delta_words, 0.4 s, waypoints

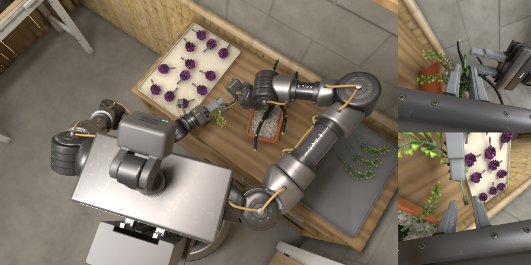R 87 1020 464, -25 84 48, -66 -51 55, 27. L 42 1044 437, 82 -10 56, 23 -84 -50, 16. Base. Camera 1983, -4 96 28, 100 4 0

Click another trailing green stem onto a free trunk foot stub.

R right 30 up 39 near 32 tipnear 6 ccw 10 tipright 6 L right 11 down 3 near 9 tipaway 5 cw 3 tipleft 9 close 6 B500500500
